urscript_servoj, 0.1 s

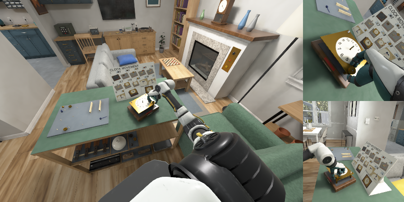R joints 19 34 90 49 -75 -26, 514 -392 97, 0 -2 -100, 90 44 -1, 30, tips 15 24 125, 24 69 125, 7 69 125, -10 40 66, -22 39 59. Torso joints 444. Base. Head -35 46. Camera 57 -53 698, 57 -40 -72, -58 -81 0
servoj([0.3292, 0.5951, 1.5692, 0.8541, -1.3171, -0.4497])
rq_move(176)
set_thumb([0.015, 0.024, 0.125])
set_index([0.024, 0.069, 0.125])
set_middle([0.007, 0.069, 0.125])
set_ring([-0.010, 0.040, 0.066])
set_little([-0.022, 0.039, 0.059])
set_torso([0.444])
set_base([0.000, 0.000, 0.0000])
set_head([-0.6189, 0.8001])

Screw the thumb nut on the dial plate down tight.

servoj([0.4954, 0.6011, 1.3411, 1.0846, -1.5134, -0.9661])
set_index([0.024, 0.069, 0.126])
set_ring([-0.010, 0.040, 0.065])
set_little([-0.021, 0.039, 0.059])
set_base([0.000, 0.000, -0.0001])
